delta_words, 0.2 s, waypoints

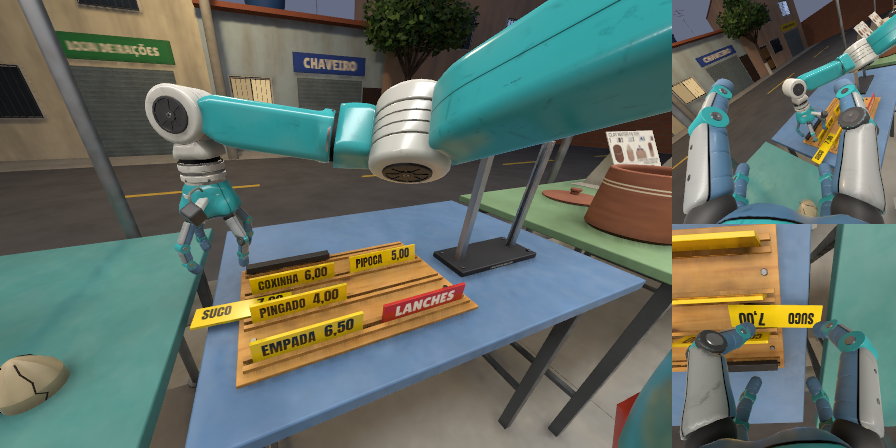R -195 211 331, 0 100 0, -88 0 48, 82, tips 0 -48 123, 48 0 123, 0 48 123, -48 0 123. L -345 -56 73, 43 7 90, 86 -33 -39, 126, tips 0 73 123, 73 0 123, 0 -73 123, -73 0 123. Base. Head -37 25. Camera 338, 0 43 90, 100 0 0

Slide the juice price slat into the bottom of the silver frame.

R away 1 close 1t500500500i500500500m500500500r500500500 L away 1 B501498524 E500500
